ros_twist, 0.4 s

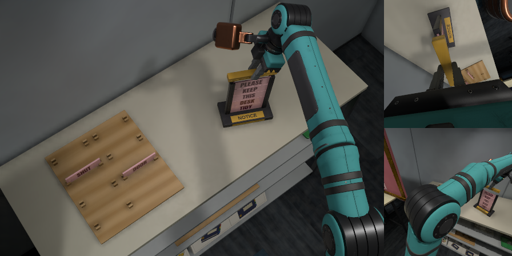R 701 -370 1049, 17 25 -95, -83 55 0, 20. Camera 281 356 2244, 31 -35 -89, -72 -70 2

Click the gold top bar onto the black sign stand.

twist: {linear: {x: 0.001, y: -0.006, z: -0.018}, angular: {x: 0.00, y: 0.00, z: 0.00}}
gripper: {position: 0.000}
